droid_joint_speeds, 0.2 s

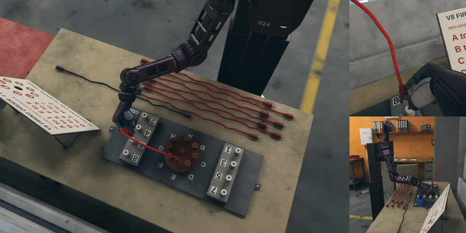R joints 11 13 48 85 47 -63 8, 490 -418 135, 56 55 -62, 69 -72 -1, 4, tips 13 27 104, 13 50 105, 5 38 53, -8 36 48, -18 35 43. Torso joints 791. Base. Camera 854 -160 1178, -40 -10 -91, -22 98 -1

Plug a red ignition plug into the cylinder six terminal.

[0.00, 0.00, 0.00, 0.00, 0.00, 0.00, 0.00, 1.00, 0.000, 0.000, 0.000, 0.000, 0.000, 0.000, 0.000, 0.000, 0.000, 0.000, 0.000, 0.000, 0.000, 0.000, 0.000, 0.000, 0.000, 0.000, 0.00]
